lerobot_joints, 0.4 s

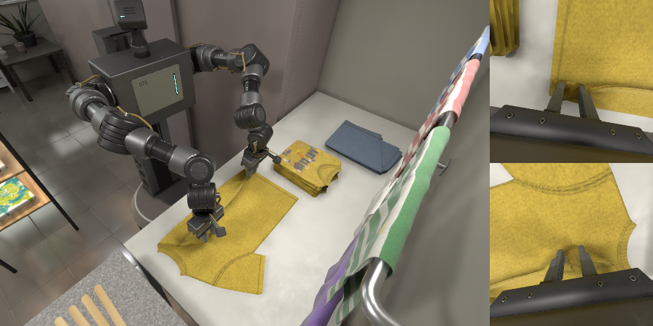R joints 106 9 -131 53 -66 34 -48, 684 -225 868, 3 0 -100, 7 -100 0, 27. L joints 111 -1 -129 70 -61 39 -15, 592 81 867, -12 -1 -99, 7 -100 0, 27. Torso joints 623. Base. Camera 1041 -470 1649, -46 52 -72, 72 69 4
{"right_j1.pos": 106.1, "right_j2.pos": 8.8, "right_j3.pos": -130.7, "right_j4.pos": 52.8, "right_j5.pos": -66.2, "right_j6.pos": 34.1, "right_j7.pos": -47.9, "right_grip.pos": 25, "left_j1.pos": 110.8, "left_j2.pos": -1.0, "left_j3.pos": -129.5, "left_j4.pos": 69.7, "left_j5.pos": -60.5, "left_j6.pos": 39.4, "left_j7.pos": -14.6, "left_grip.pos": 24, "t1.pos": 622.9, "forward.pos": 0.0, "left.pos": 0.0, "turn_left.pos": 0.0}

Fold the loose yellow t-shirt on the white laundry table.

{"right_j1.pos": 110.6, "right_j2.pos": 13.8, "right_j3.pos": -125.0, "right_j4.pos": 61.0, "right_j5.pos": -63.9, "right_j6.pos": 23.8, "right_j7.pos": -44.0, "right_grip.pos": 32, "left_j1.pos": 115.5, "left_j2.pos": 1.0, "left_j3.pos": -126.9, "left_j4.pos": 72.5, "left_j5.pos": -62.0, "left_j6.pos": 33.4, "left_j7.pos": -14.1, "left_grip.pos": 33, "t1.pos": 623.4, "forward.pos": 0.0, "left.pos": 0.0, "turn_left.pos": 0.0}
